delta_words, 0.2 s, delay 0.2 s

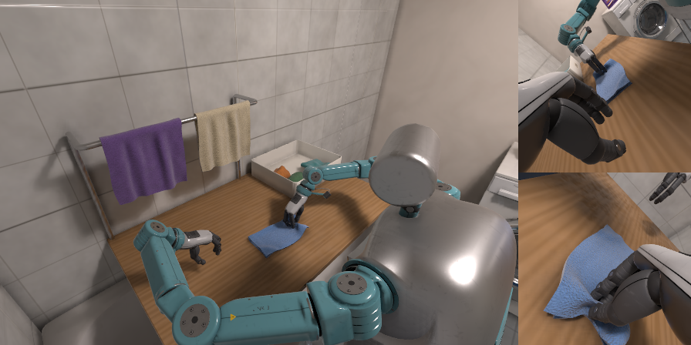R 133 741 811, -2 100 -2, -79 -3 -61, 6, tips 12 32 126, 22 52 126, 4 53 126. L -168 659 576, 18 97 14, -76 23 -61, 36, tips 15 -21 124, 21 -72 125, 4 -72 125. Base. Camera 762, -1 51 86, 100 1 0

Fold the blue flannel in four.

R left 1 up 10 near 1 tipaway 1 tipright 2 close 6t503516495i498491496m500495498 L right 0 close 1t500500499i500500500m500500499 B500500500
